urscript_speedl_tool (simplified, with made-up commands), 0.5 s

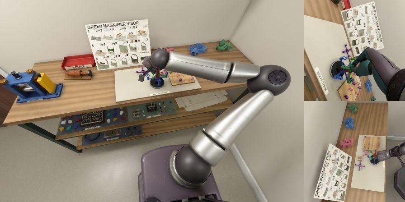R 6 484 546, 28 91 32, -66 -6 75, 0, tips 14 39 124, 17 49 125, 6 45 63, -10 43 56, -22 42 51. Base. Camera 642, 0 82 57, 100 0 0

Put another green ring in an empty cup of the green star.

speedl(in_tool([0.006, 0.000, 0.016, 0.05, 0.14, -0.01]), a=5)
rq_move(255)
set_thumb([0.000, 0.000, 0.000])
set_index([0.000, 0.000, 0.000])
set_middle([0.000, 0.000, 0.000])
set_ring([0.000, 0.000, 0.000])
set_little([0.000, 0.000, 0.000])
set_base([0.000, 0.000, 0.000])
